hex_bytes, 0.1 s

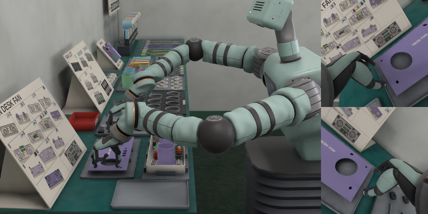R -165 575 1606, -1 98 -18, -100 0 3, 37, tips 12 5 105, 13 73 106, 5 36 63. L -173 574 1293, 0 99 17, 100 0 -3, 36, tips 13 -6 104, 13 -73 105, 5 -36 62. Base. Camera 618, 0 29 96, 100 1 0

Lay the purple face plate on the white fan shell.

80F8058108008008008A68008008008008008008008008008027FB8178008008008CD800800800800800800800800800800800800
